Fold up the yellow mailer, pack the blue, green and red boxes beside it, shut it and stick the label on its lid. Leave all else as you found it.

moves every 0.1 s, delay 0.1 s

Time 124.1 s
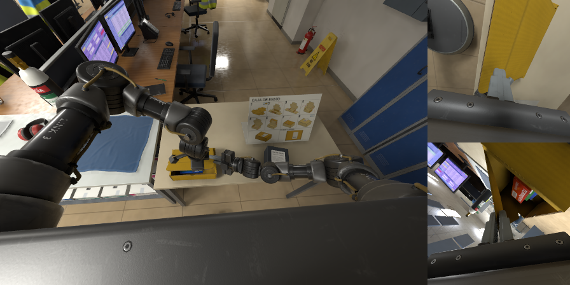C557 R497668336415534540505582443005e611615297 L486651321499599517493483598000e436558329 E496557

hold
L499507494500502500500e504498500
L498515489500503500500e508502499
L498522486500503500500e510509498
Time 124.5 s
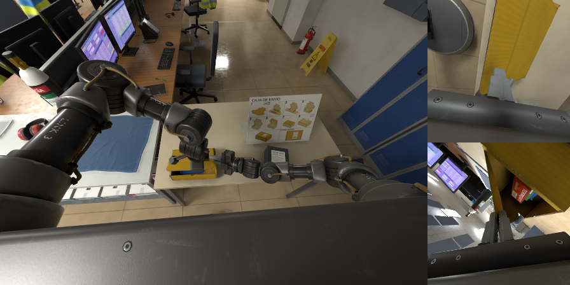C557 R497668336415534540505582443005e611615296 L486653319499599517495483598000e437558329 E496557

L499525487
L499527492502500500500
L498529497504500501500
L498530505507500501500
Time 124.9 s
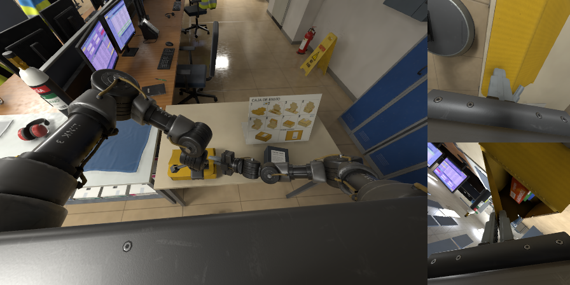C557 R497669335415534540506582443006e610615296 L486663316500598520496480598000e440566328 E496557

L498529512509500501500
L497524518511500501500
R499497499500500502500 L497520521510500501500
R499500497504500502500 L498517516508500501500
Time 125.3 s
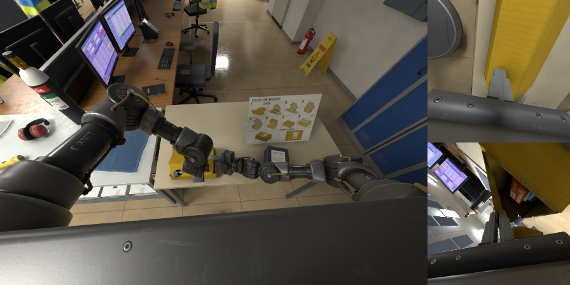C557 R497669336415534540506582443005e610615297 L486672321499594533496467594000e442573326 E496557

R500504495508500502500 L499516509505500501500
R500509492511499502500 L499516501
R500511491513499502500e493512489 L499514497502499500500
R500512491513499501500 L499512494501499500500
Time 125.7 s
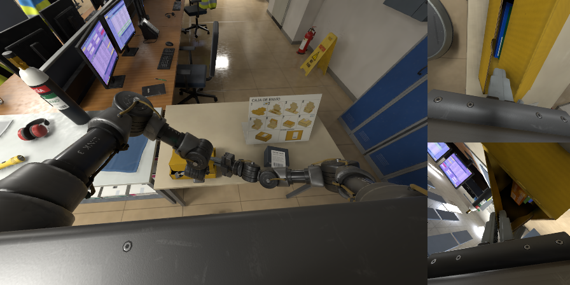C557 R497671334415527545504589455005e608619293 L485678322498593537497463593000e443579325 E496557

R500512492512499501500 L500506493500500500500
R500510494508499501500 L500488491498500500500e505491502
L500469492497500500500e504476507
L499463502496500500500e495468510
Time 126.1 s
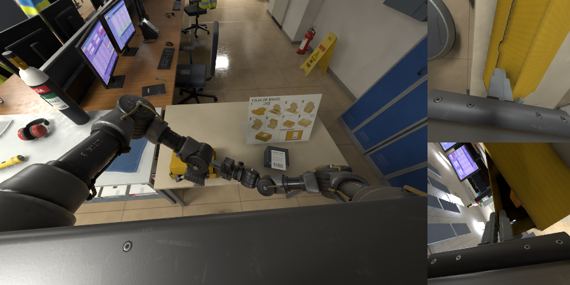C557 R497674333414521547504594466005e606623290 L486676319499593536496464593000e444580324 E496557

L497471514493500500500e483471508
L493486527489499500500e468482505
R500502499500500500519 L491498533486499499500e463494501
R501505498 L493509524489500499500
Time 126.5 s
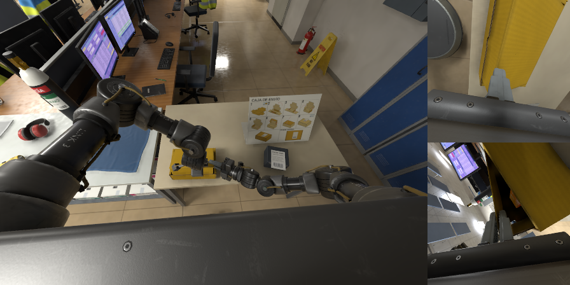C557 R496674333414521547504594466005e606623290 L484667326498597525496475597000e438569328 E496557

R502508497500500500526 L496513510
R506506497 L500510500
R510503498 L500504498500500500500
R517502500
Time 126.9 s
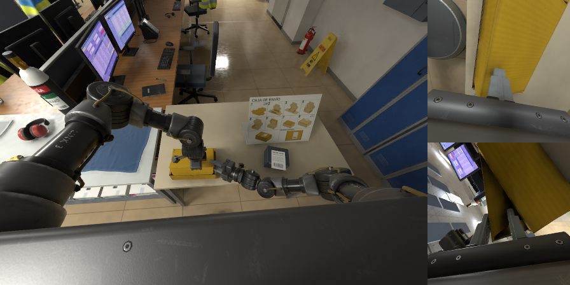C557 R498677332414520547504594466032e606624289 L483670330499598518496482598000e432571327 E496557

R523501502
R531498503
R536496504499500500500 L500502500
R533491506495500500500 L500507498
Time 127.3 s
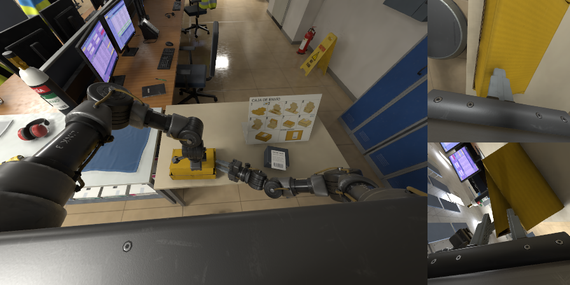C557 R508676332414521547504594466031e612621287 L483671329499598517496483598000e432571327 E496557

R527487507491500499500 L500514496
R522484509488500499500 L500518495
R520485508489500499500e521474509 L500519495
R513490505493500500500 L500519496
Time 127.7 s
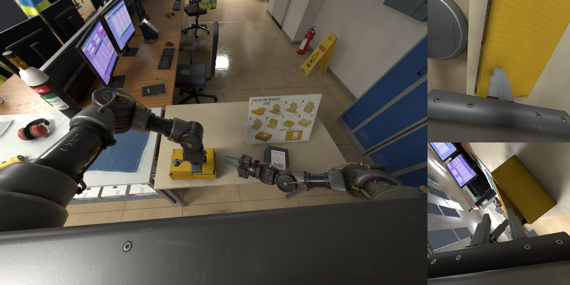C557 R518671335415527545504589454031e622613288 L483676328499598518496482598000e432575326 E496557

L500519497
R500500499 L500516498
L500512499
L500507499
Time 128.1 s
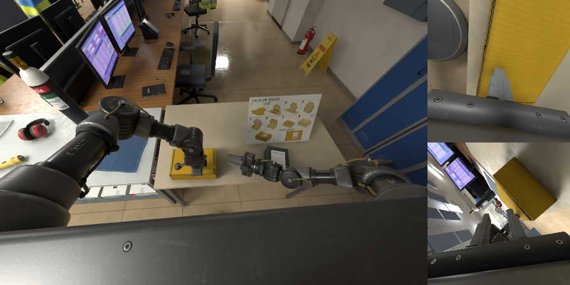C557 R521670335415529543504587451031e625609289 L483683327499598518496482598000e433580324 E496557

hold
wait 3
R500499500
R500499499
hold
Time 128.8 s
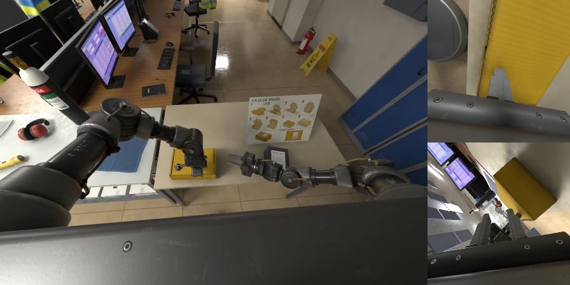C557 R521670335415529543504587451031e625609289 L483684327499598518496482598000e433582324 E496557

hold
hold
R521500495504505499500 L496484502499500499500
R543501490508511498500 L490468506498500498500
R558501486510515497500 L477467516496501495500e460470505
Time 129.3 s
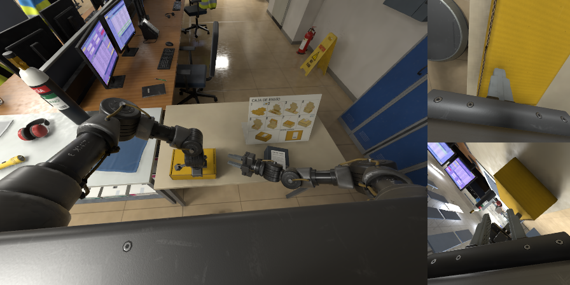C557 R523670335415528545504588452031e627608287 L482683327499599517496483598000e432581324 E496557

R558500486511516497500 L466479521494502492500e445476498
R557500487511516497500 L457487527492502490500
R556500488511515497500 L454489529492502490500
R556500488511515497500e511500470 L455490530492502490500
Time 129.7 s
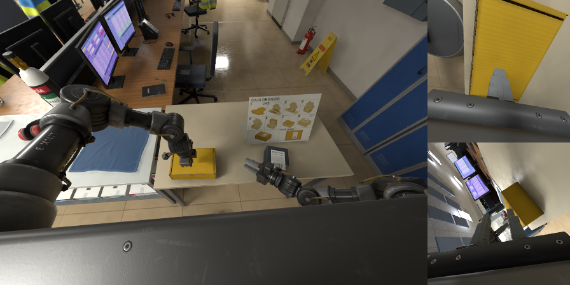C557 R545670330428524565499593464031e636607273 L470672335508599510497490599000e413570325 E496557

R559501487511516497500e507502471 L459490527493501490500
R559500486512516498500e504504472 L475492518496501493500
R560500485512516497500 L489496508
R558500485512516497500
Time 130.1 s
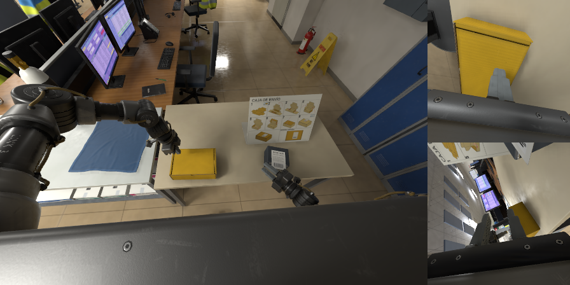C557 R568670324443517581498598478031e640607261 L456669345520598501498499600000e397566319 E496557

R558500485511516498500e497510461
R558499486511516498500e495511454
R555499486511515497500e492511454
R537500489507510498500e493509470
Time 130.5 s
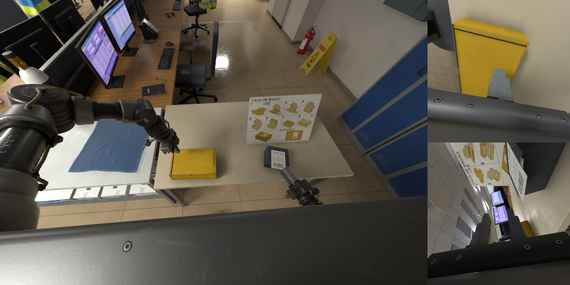C557 R593670318464504593499600495031e639611243 L455669345521598501498500600000e396566319 E496557

R517500495
hold
hold
hold
